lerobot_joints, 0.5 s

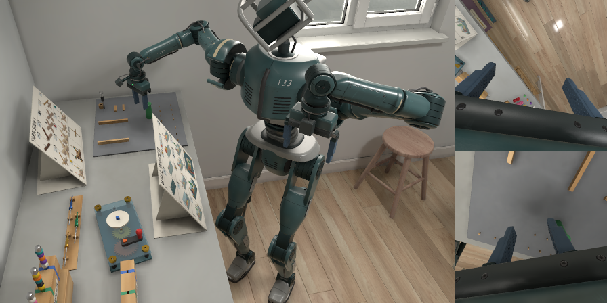R joints 92 132 -107 101 -94 74 -21, 99 -634 928, 0 0 -100, -15 -99 0, 52. L joints 138 57 -104 109 -57 107 -124, 358 260 1249, 0 0 -100, -4 100 0, 110. Torso joints 453. Base. Camera 1192 560 1932, -65 -43 -63, -56 83 2
{"right_j1.pos": 91.6, "right_j2.pos": 131.8, "right_j3.pos": -107.1, "right_j4.pos": 101.3, "right_j5.pos": -94.5, "right_j6.pos": 74.5, "right_j7.pos": -20.9, "right_grip.pos": 47, "left_j1.pos": 137.8, "left_j2.pos": 57.3, "left_j3.pos": -103.9, "left_j4.pos": 109.4, "left_j5.pos": -56.9, "left_j6.pos": 106.7, "left_j7.pos": -123.9, "left_grip.pos": 100, "t1.pos": 452.8, "forward.pos": 0.0, "left.pos": 0.0, "turn_left.pos": 0.0}

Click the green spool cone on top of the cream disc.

{"right_j1.pos": 93.8, "right_j2.pos": 136.6, "right_j3.pos": -110.9, "right_j4.pos": 87.8, "right_j5.pos": -92.2, "right_j6.pos": 71.9, "right_j7.pos": -39.1, "right_grip.pos": 47, "left_j1.pos": 137.8, "left_j2.pos": 57.2, "left_j3.pos": -103.9, "left_j4.pos": 109.3, "left_j5.pos": -56.9, "left_j6.pos": 106.7, "left_j7.pos": -123.9, "left_grip.pos": 100, "t1.pos": 452.0, "forward.pos": -0.1, "left.pos": 0.0, "turn_left.pos": 0.0}
